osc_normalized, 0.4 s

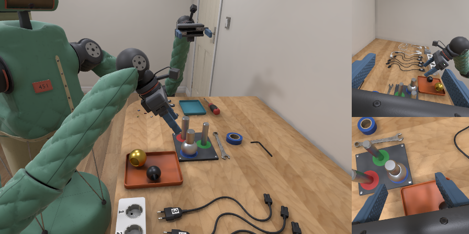R 725 7 153, 49 30 -82, 59 -80 6, 79. L 615 341 363, 62 -78 -7, -78 -62 -7, 110. Camera 1006 -511 481, -42 78 -46, 87 49 5

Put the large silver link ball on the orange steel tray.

[0.018, 0.274, -0.165, -0.056, 0.186, -0.003, -0.44, 0.003, -0.001, -0.001, 0.000, 0.000, 0.000, -1.00]
